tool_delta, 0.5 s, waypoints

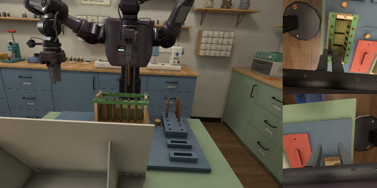R -353 195 692, 0 100 0, 2 0 100, 36. L -49 99 755, 1 100 1, -2 1 -100, 9. Base. Camera 409, 2 33 94, 100 -5 0

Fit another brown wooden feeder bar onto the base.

R500500500500500500500 L415503502500499500491 B500500500
